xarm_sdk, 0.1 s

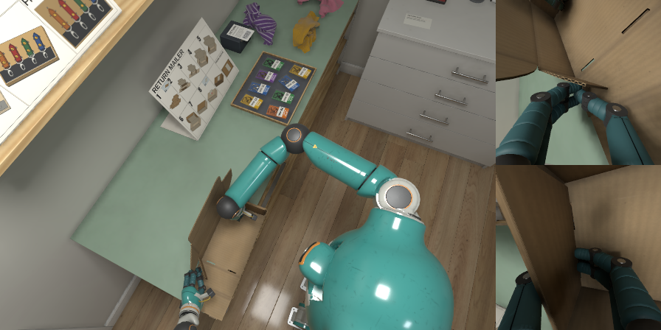R 461 -132 862, 3 -33 -95, 2 95 -32, 4, tips 0 -18 145, 12 2 140, -12 4 140. L 491 150 881, 35 -71 -61, -62 31 -72, 0, tips 0 2 144, 12 -3 146, -12 -3 145. Base. Camera 218 178 2032, 23 -37 -90, -90 -43 -5
right.set_servo_cartesian([461.1, -132.0, 862.5, -161.0, 1.9, 179.7])
right.set_gripper_position(24)
right.move_thumb(0.0, -17.7, 145.0)
right.move_index(11.5, 2.2, 139.9)
right.move_middle(-11.5, 3.9, 140.2)
left.set_servo_cartesian([490.7, 149.9, 880.6, -130.4, -19.6, -137.8])
left.set_gripper_position(0)
left.move_thumb(0.0, 1.7, 143.7)
left.move_index(11.5, -2.6, 145.9)
left.move_middle(-11.5, -3.3, 145.2)
base.move(0.0, 0.0, 0.0)

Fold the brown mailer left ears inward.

right.set_servo_cartesian([460.5, -130.3, 850.7, -161.0, 1.5, 179.7])
right.set_gripper_position(0)
right.move_thumb(0.0, 6.5, 133.9)
right.move_index(11.5, 1.6, 140.9)
right.move_middle(-11.5, 0.2, 140.3)
left.set_servo_cartesian([466.9, 111.7, 878.1, -132.6, -13.9, -133.6])
left.set_gripper_position(1)
left.move_thumb(0.0, -12.3, 135.7)
left.move_index(11.5, 10.4, 139.9)
left.move_middle(-11.5, 7.4, 139.4)
base.move(0.0, -0.1, 0.0)
